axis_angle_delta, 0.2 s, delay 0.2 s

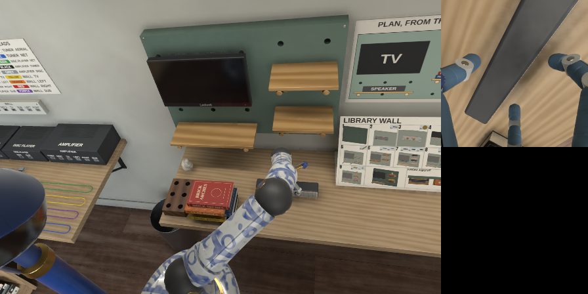R 569 -227 64, 19 -1 -98, -98 0 -19, 92, tips 0 -54 147, 47 27 146, -46 27 147. Base. Camera -201 -319 1186, 63 27 -73, 20 -96 -18

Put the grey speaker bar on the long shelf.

position: 0.7 -0.1 -3.4; rotation: -0.92 -0.16 -0.35 0.3; gripper: 9.2; thumb: 0.0 0.0 0.0; index: 0.0 0.0 0.0; middle: 0.0 0.0 0.0
base: 0.0 0.0 0.0
